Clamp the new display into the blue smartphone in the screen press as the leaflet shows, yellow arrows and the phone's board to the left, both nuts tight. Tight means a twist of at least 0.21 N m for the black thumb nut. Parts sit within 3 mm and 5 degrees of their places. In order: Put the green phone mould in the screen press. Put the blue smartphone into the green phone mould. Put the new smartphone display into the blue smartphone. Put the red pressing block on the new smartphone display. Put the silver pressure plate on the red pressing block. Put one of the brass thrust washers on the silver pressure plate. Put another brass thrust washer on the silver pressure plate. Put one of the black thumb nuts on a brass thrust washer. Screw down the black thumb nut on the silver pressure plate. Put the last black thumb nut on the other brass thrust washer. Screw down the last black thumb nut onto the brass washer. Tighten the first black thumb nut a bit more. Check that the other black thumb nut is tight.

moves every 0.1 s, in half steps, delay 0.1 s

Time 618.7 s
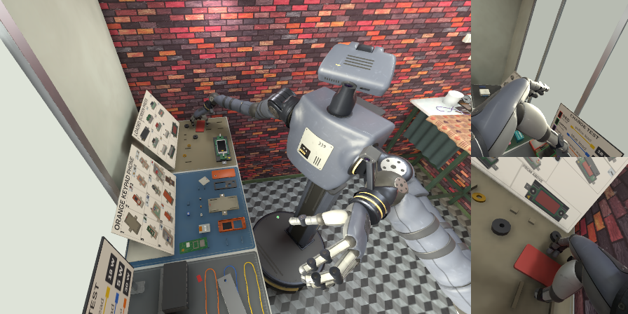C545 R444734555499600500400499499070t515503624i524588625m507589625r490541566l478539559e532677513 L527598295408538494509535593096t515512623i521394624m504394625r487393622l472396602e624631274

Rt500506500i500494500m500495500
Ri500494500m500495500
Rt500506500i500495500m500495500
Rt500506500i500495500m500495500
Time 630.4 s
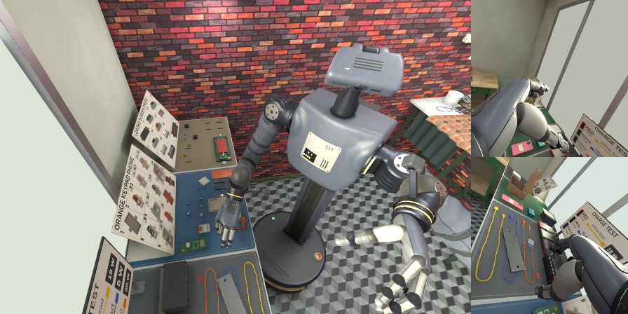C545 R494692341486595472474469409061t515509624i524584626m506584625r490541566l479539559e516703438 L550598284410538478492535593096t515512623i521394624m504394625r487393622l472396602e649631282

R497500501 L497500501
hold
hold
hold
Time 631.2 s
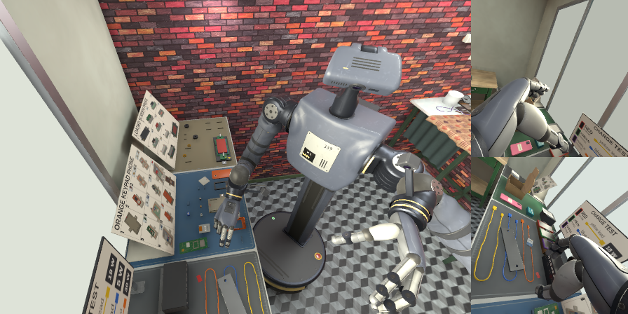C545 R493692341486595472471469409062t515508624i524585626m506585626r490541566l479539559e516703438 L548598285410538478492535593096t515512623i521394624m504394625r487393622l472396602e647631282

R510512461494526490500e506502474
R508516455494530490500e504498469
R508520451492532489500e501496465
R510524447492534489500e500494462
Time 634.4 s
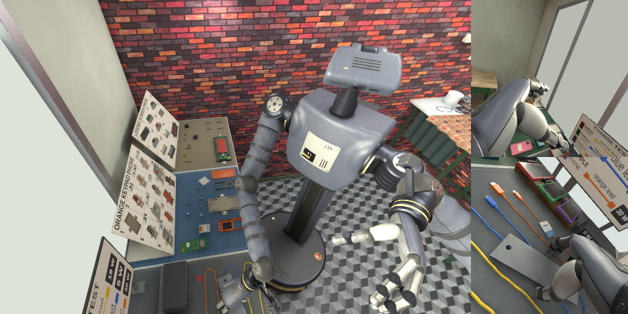C545 R499733297500600500408500460069t515505624i524589626m506589625r490541566l479539559e511679387 L548598285410538478492535593096t515512623i521394624m504394625r487393622l472396602e647631282

hold
R500500500
hold
Rt500506500i500497500m500496500
Ri500496500m500495500
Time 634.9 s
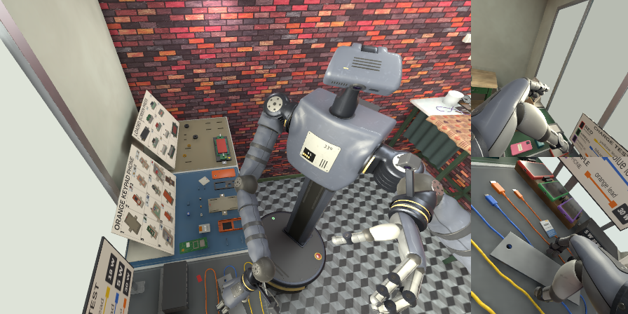C545 R498734297500600500408500460069t515505624i524589626m506589625r490541566l479539559e510679387 L548598285410538478492535593096t515512623i521394624m504394625r487393622l472396602e647631282

Rt500506500i500496500m500495500
Rt500505500i500496500m500495500
Rt500504500i500496500m500495500
Rt500504500i500496500m500495500
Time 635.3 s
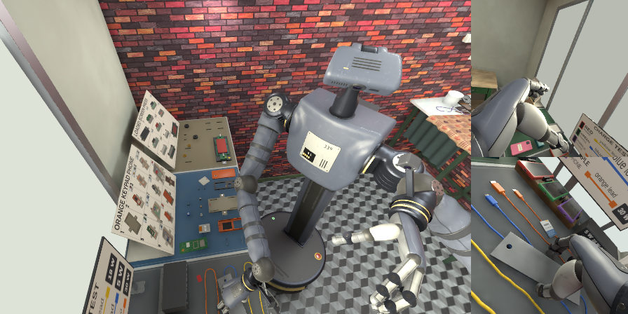C545 R498734297500600500409500460056t515512624i524583626m506582626r490541566l479539559e511679387 L548598285410538478492535593096t515512623i521394624m504394625r487393622l472396602e647631282

Rt500499500i500495500m500495500
Ri500495500m500500499
Rt500504500i500499500m500498499
Rt501514499i499497500m500495499r500500498l500500498
Rt501523497i499492499m500490498r500500497
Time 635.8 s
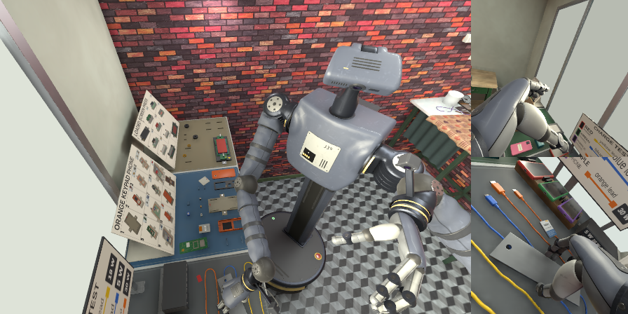C545 R498734297500600500409500460052t515512624i524580626m506580625r490541566l479539559e511679387 L548598285410538478492535593096t515512623i521394624m504394625r487393622l472396602e647631282

Rt501523496i499490499m500489498l500500497
Rt501517498i500491499m500491499r500500497
Rt501509498r500500497l500500498
Rt501510498r500500497l500501498
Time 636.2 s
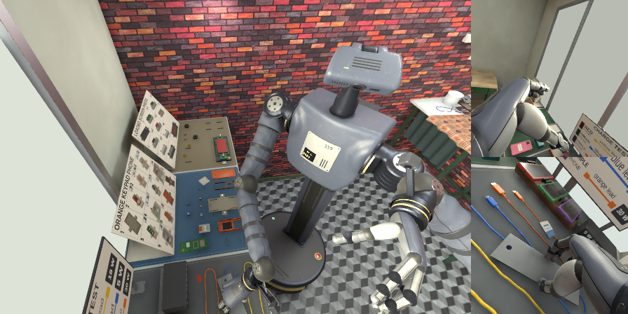C545 R499733297500600499409499460039t515520624i523574625m507576625r490541562l479540556e510678387 L549598285410538478492535593096t515512623i521394624m504394625r487393622l472396602e647631282

R499506502t501512498i500496499m500493498l500501498
Rt501513498i500496499m499492498r500501498l500501498e492494498
R499504502t501515497i500495499
Re490492497
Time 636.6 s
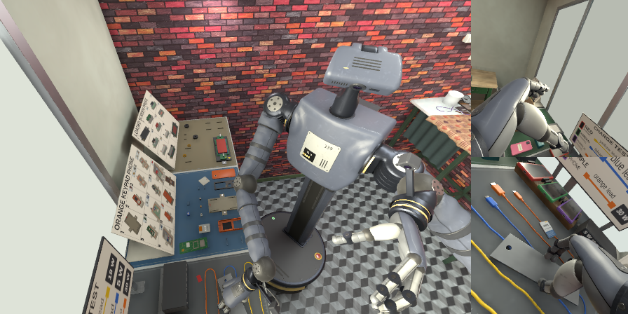C545 R499733297500600499408499460040t515520624i523574625m506576625r490541559l478541553e509678387 L548598285410538478492535593096t515512623i521394624m504394625r487393622l472396602e647631282

R499502502t501517497i499494499m500491498r499501498l500500499
R499500502t502518496i499493499m500490498e488490497
R499496502e486488498
R499492502t502520495m499489497r500501499l500501499e487488498
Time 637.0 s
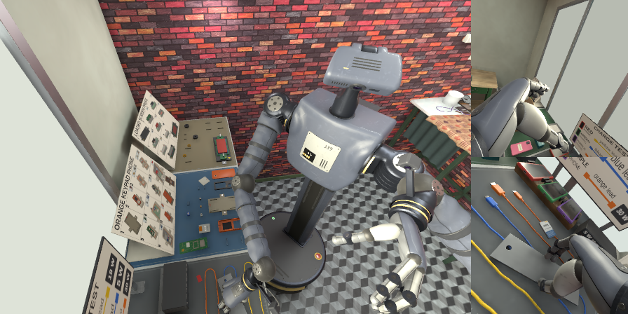C545 R499733297500600500408499460039t515520624i523574625m507576625r490542557l478541552e508676387 L548598285410538478492535593096t515512623i521394624m504394625r487393622l472396602e647631282

R500474500e481482498
R500452500e471470495
R497434501e461458492
R493424505e464464500
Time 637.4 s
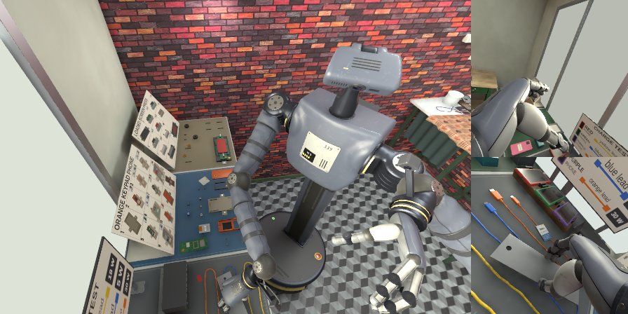C545 R498726297500600500408500460039t515521624i523574625m506576626r490543557l478542552e503672386 L548598285410538478492535593096t515512623i521394624m504394625r487393622l472396602e647631281

R470432530501502498500
R445450554
R429468568500504500500
R424480574500506500500
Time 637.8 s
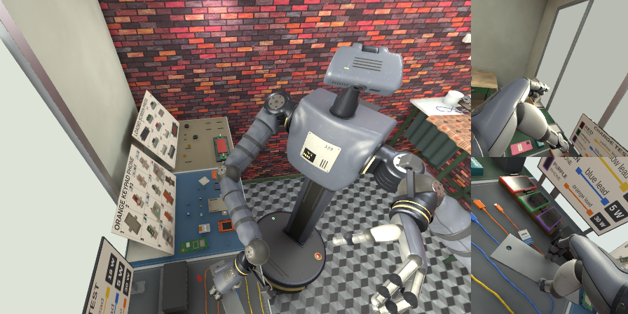C545 R490713305500600500408500461039t515521624i523574625m506576626r490543557l478542552e493667391 L549598285410538478492535593096t515512623i521394624m504394625r487393622l472396602e648631282

R427486578e444498575
R432486581503504499500e447494579
R438486583502506501500e455494580
R442488588500506500500e461496586
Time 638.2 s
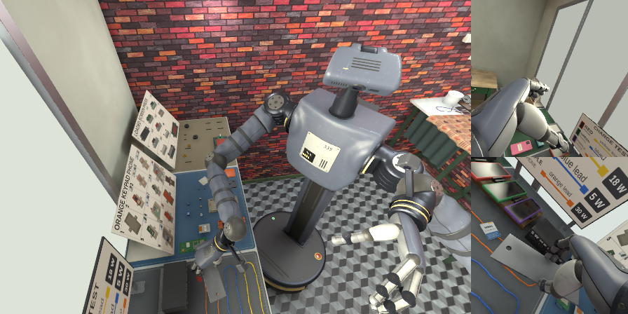C545 R474710322500600500406500465039t515521624i523574625m506576626r490543557l478542552e480667408 L548598285410538478492535593096t515512623i521394624m504394625r487393622l472396602e647631281

R445490591500504500500e465494590
R448490593500504500500e471490593
R459492598501504498500e478488596
R469494601501504498500e483486599
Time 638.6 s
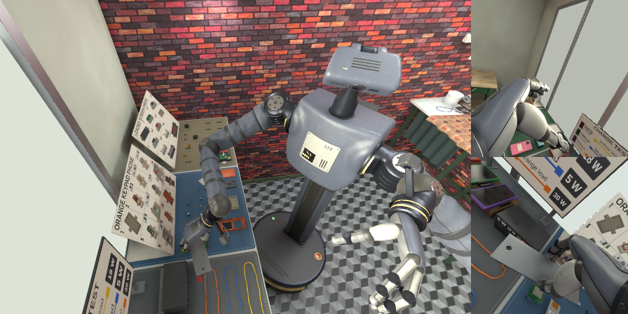C545 R462708342500600500405500468039t515521624i523574625m506576626r490543557l478542552e473666428 L548598285410538478492535593096t515512623i521394624m504394625r487393622l472396602e647631281

R475494603502506501500e490484599
R476494604e495478598
R483496605500504500500e501472603
R492500605501504498500e508468604
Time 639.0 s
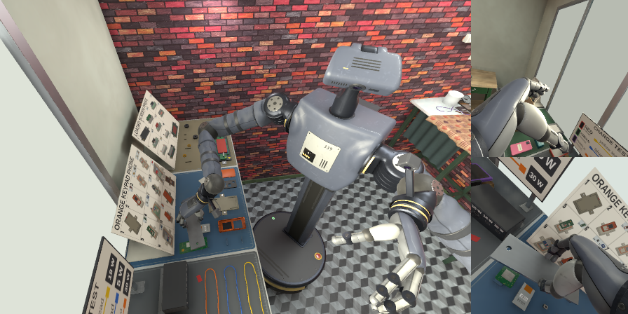C545 R456707368500600500404500471039t515521624i523574625m506576626r490543557l478542552e470660456 L548598285410538478492535593096t515512623i521394624m504394625r487393622l472396602e647631282

R498500606501504498500e513460602
R504500606500504500500e518452600
R507500605500504500500
R507502605
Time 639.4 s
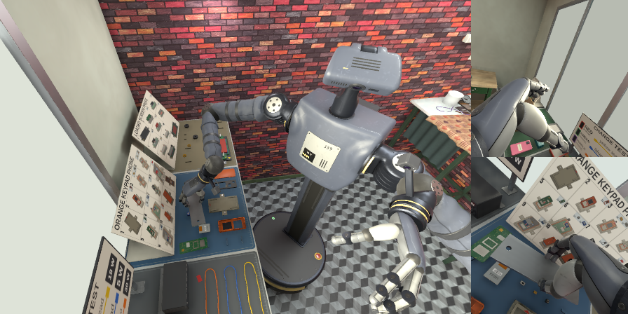C545 R456707389500600500403500474039t515521624i523574625m506576626r490543557l478542552e473653474 L548598285410538478492535593096t515512623i521394624m504394625r487393622l472396602e647631282

R509502606500504500500
R513502606
R518502604503504499500
R522504602
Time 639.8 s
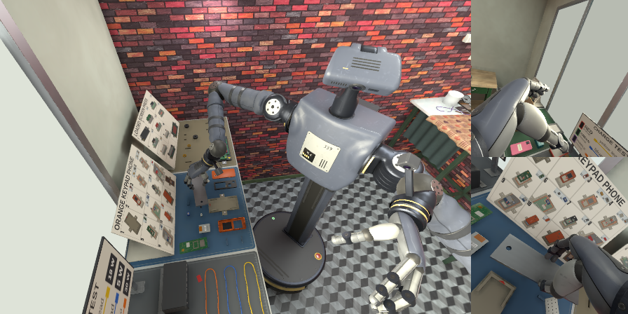C545 R458708412500600499403500476039t515521624i523574625m506576626r490543557l478542552e480636494 L548598285410538478492535593096t515512623i521394624m504394625r487393622l472396602e647631282

R524504603500502500500
R526504603500504500500
R526504603
R524506603501502498500e551420518
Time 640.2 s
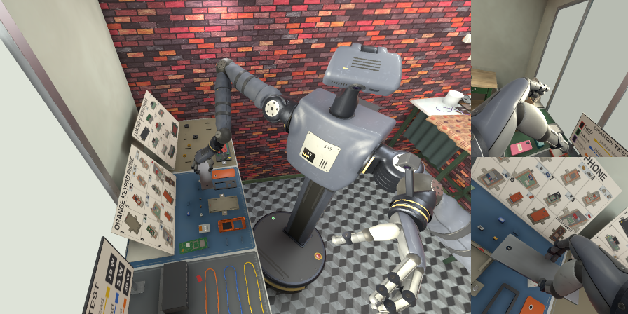C545 R463709435500600500402500479039t515521624i523574625m506576626r490543557l478542552e490614504 L548598285410538478492535593096t515512623i521394624m504394625r487393622l472396602e647631281

R526506603501504498500
R528506602
R531506602502502501500
R531504602502504501500
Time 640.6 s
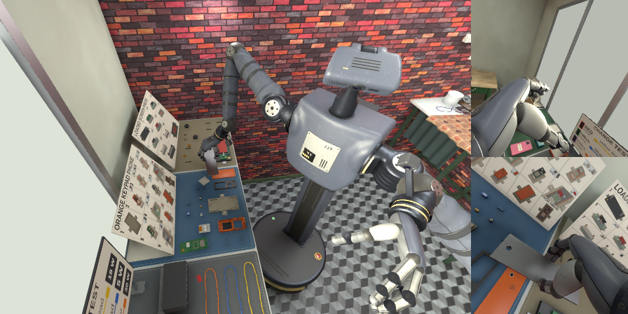C545 R469711458500600500402500481039t515521624i523574625m506576626r490543557l478542552e502598507 L548598285410538478492535593096t515512623i521394624m504394625r487393622l472396602e647631281

R531506602
R531506602500502500500
R530506599500502500500
R529506592501502498500
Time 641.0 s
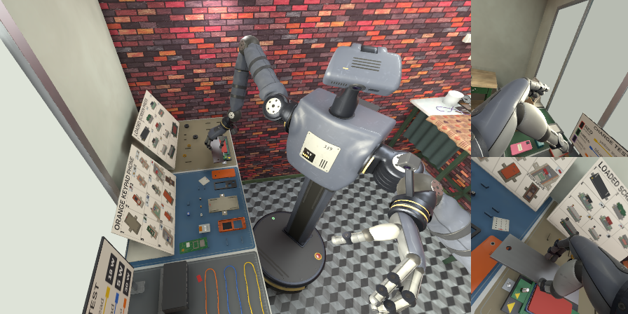C545 R476713483500600500401500483039t515521624i523574625m506576626r490543557l478542552e521593514 L548598285410538478492535593096t515512623i521394624m504394625r487393622l472396602e647631281

R525506577501502498500e573508520
R521508563e565516518
R514512545e547520514
R509514527500502500500e524520510
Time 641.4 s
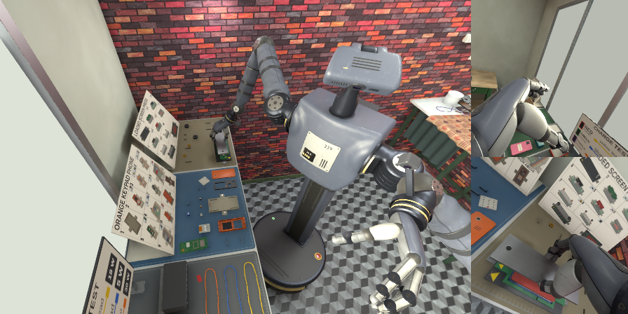C545 R481715497501600500401501484039t515521624i523574625m506576626r490543557l478542552e533595518 L548598285410538478492535593096t515512623i521394624m504394625r487393622l472396602e647631282

R503510512e509512504
R501502503e500502500
hold
hold
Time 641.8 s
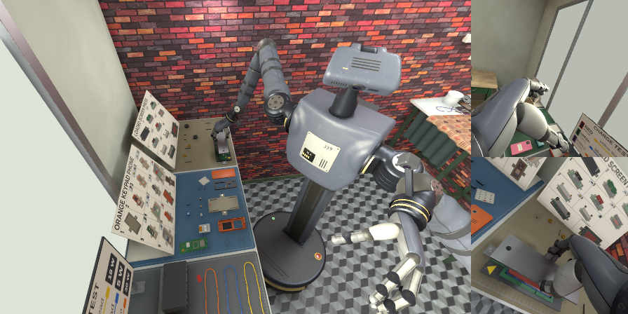C545 R482717499501600500401501485039t515521624i523574625m506576626r490543557l478542552e537598519 L548598285410538478492535593096t515512623i521394624m504394625r487393622l472396602e647631281

hold
hold
R500502500501502503500
R500506500500502504500
R500506500501502503500
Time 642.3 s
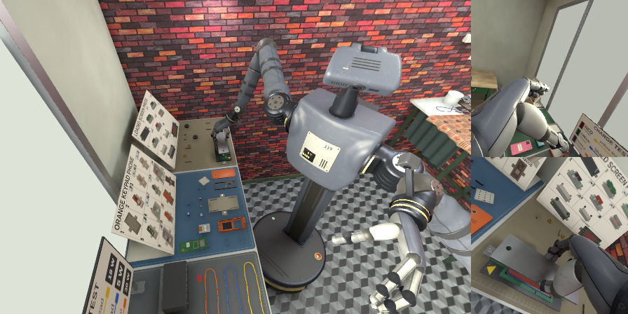C545 R482717499500600500401500486039t515521624i523574625m506576626r490543557l478542552e536598519 L548598285410538478492535593096t515512623i521394624m504394625r487393622l472396602e647631281

R499506502
R500504500500500500500
R498500499
hold
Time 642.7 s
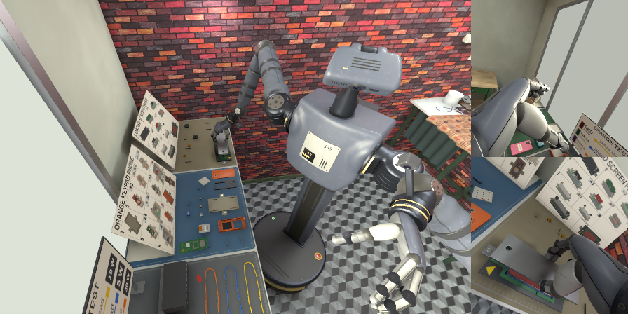C545 R481719499498600500401499486039t515521624i523574625m506576626r490543557l478542552e536600520 L548598285410538478492535593096t515512623i521394624m504394625r487393622l472396602e647631281

R501500498500502500500
R503500499
hold
R502500501500498500500
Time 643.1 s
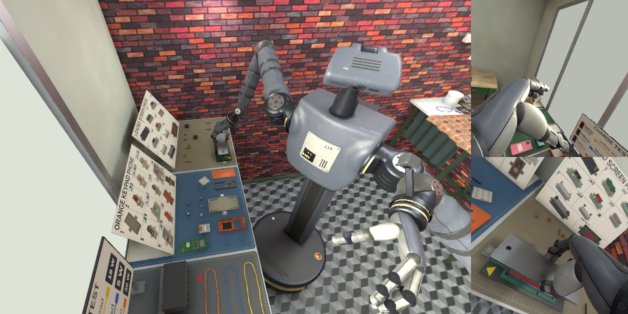C545 R481719499499600500401499487039t515521624i523574625m506576626r490543557l478542552e536600520 L548598285410538478492535593096t515512623i521394624m504394625r487393622l472396602e647631281

hold
R499500502500498500500
hold
R498498499
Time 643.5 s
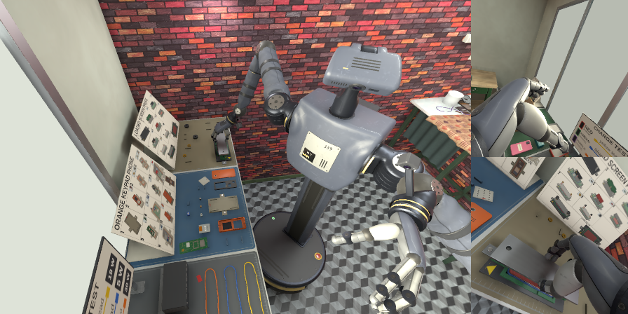C545 R481720499499600500401499486039t515521624i523574625m506576626r490543557l478542552e536600520 L548598285410538478492535593096t515512623i521394624m504394625r487393622l472396602e647631281

R498498499500502500500
R501500498
hold
hold
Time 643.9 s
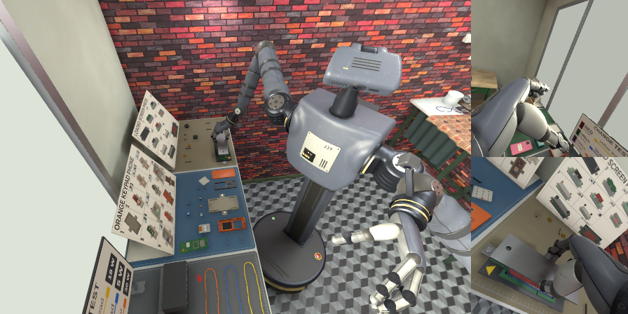C545 R481720499499600500401499487039t515521624i523574625m506576626r490543557l478542552e536600520 L548598285410538478492535593096t515512623i521394624m504394625r487393622l472396602e647631281

hold
R500500500
R500506500501500498500
R500508500
R500510500
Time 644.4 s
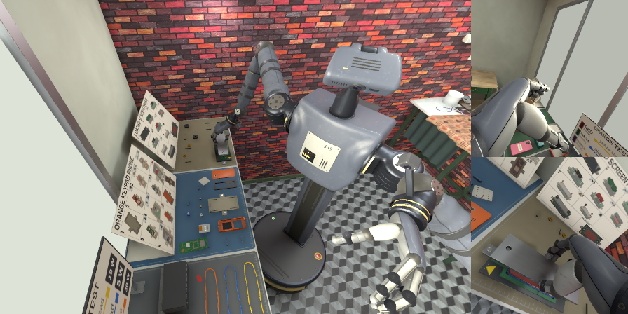C545 R481721499499600501401500486039t515521624i523574625m506576626r490543557l478542552e534601520 L548598285410538478492535593096t515512623i521394624m504394625r487393622l472396602e647631281

R500508500
R500508500
R500508500
R500510500
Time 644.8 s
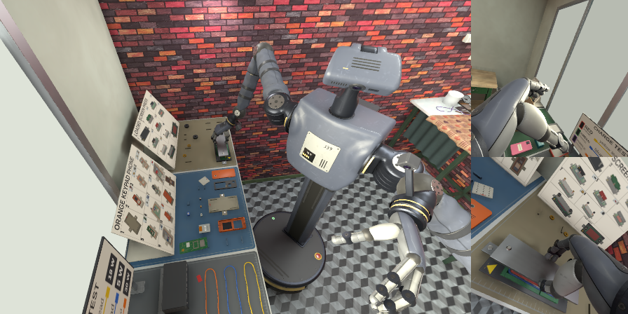C545 R481723499499600501401500486039t515521624i523574625m506576626r490543557l478542552e533603520 L548598285410538478492535593096t515512623i521394624m504394625r487393622l472396602e647631281

hold
R500502500
hold
hold
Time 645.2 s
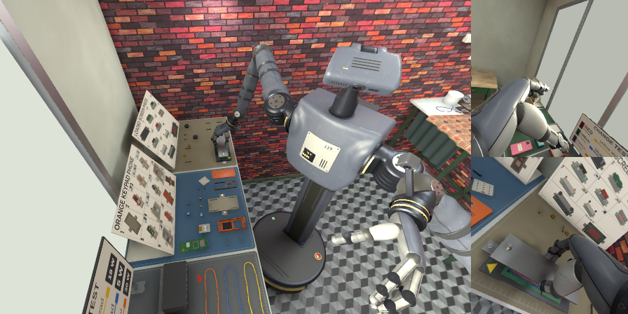C545 R481724499499600501401500486039t515521624i523574625m506576626r490543557l478542552e533604521 L548598285410538478492535593096t515512623i521394624m504394625r487393622l472396602e647631281

hold
R498498499t502517496m500490497
Rt501508498i500498499m500495498r500499502l501498502
Rt501497500i501504500m500502499r500499505l501497504
Rt500494500i501506500m500504500r500498508l500499504
Rt500493501i501506501m500505501l500499503
Rt500495500m500503500r500498503
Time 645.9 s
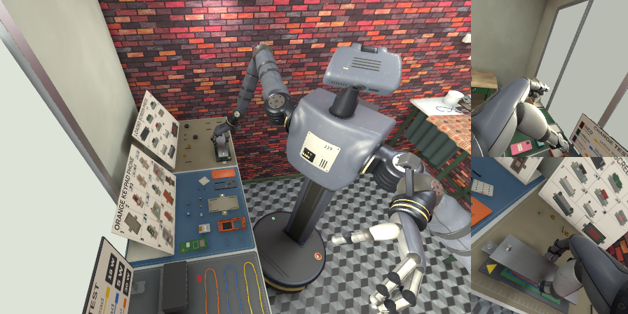C545 R481724499499600501401499486044t515518624i524577625m506577625r490541562l478539555e533604521 L548598285410538478492535593096t515512623i521394624m504394625r487393622l472396602e647631281

R500498500t500498500i500501500r500500502l501500502
R499490502l501500502
R500482500
R501468498l500500502
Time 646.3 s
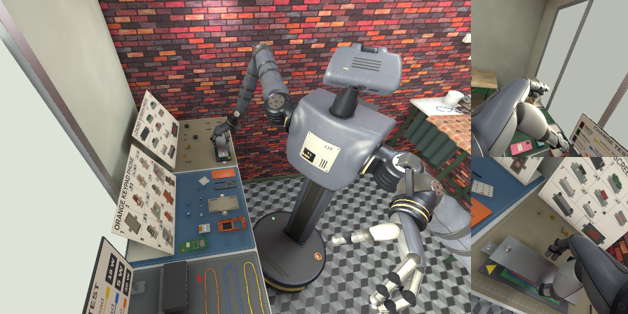C545 R481723499499600501401500486052t515513624i524580625m506580625r490540566l479539558e534602520 L548598285410538478492535593096t515512623i521394624m504394625r487393622l472396602e647631281

R500454500
R500446500
R500444500e522452482
R500452500
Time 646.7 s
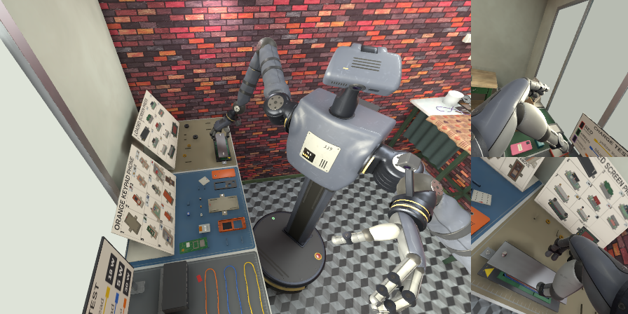C545 R481714499499600501401500486052t515513624i524580625m506580625r490541566l479539560e537595518 L548598285410538478492535593096t515512623i521394624m504394625r487393622l472396602e647631281

R498464499
R498480499
hold
hold
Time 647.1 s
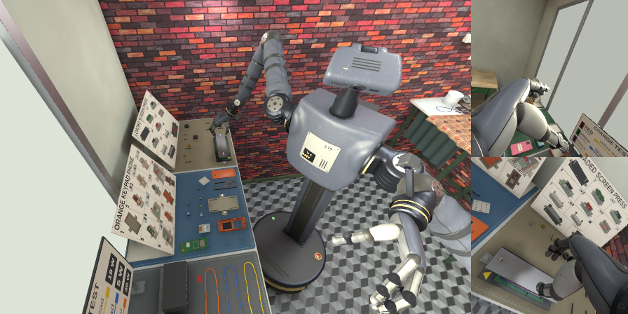C545 R481706499500600501401500486052t515513624i524580625m506580625r490541566l479539560e541588515 L548598285410538478492535593096t515512623i521394624m504394625r487393622l472396602e647631281

hold
hold
Rt500498501i499504501m500495499
Rt500490501i497513501m499480489
Rt500481500i495519500m499468471
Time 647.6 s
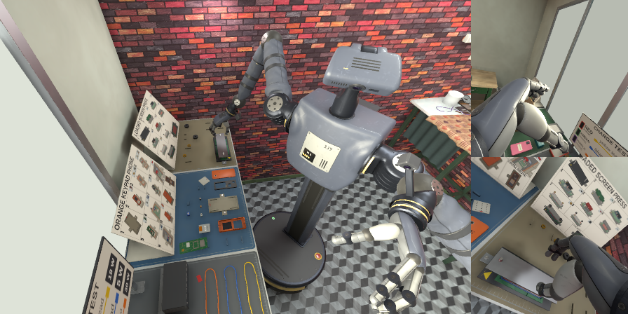C545 R481706499499600501401500486052t515513625i524581626m506579625r490541566l479539560e541588515 L548598285410538478492535593096t515512623i521394624m504394625r487393622l472396602e647631281

Rt500479498i494517499m500473461
Rt500485497i494513497m501485464
Rm501495483
Rm501498493
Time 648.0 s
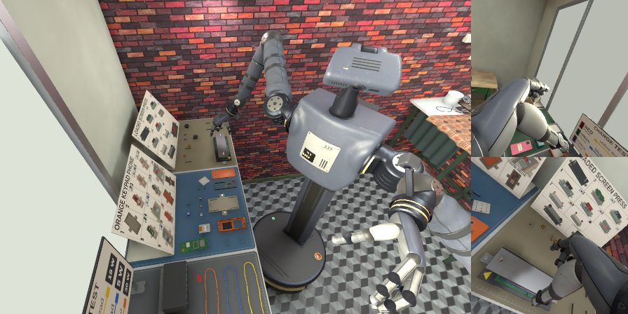C545 R481706499499600501401500486068t515491624i517603625m506545583r490541566l479539560e541588515 L548598285410538478492535593096t515512623i521394624m504394625r487393622l472396602e647631281

Rm500500496
hold
hold
hold
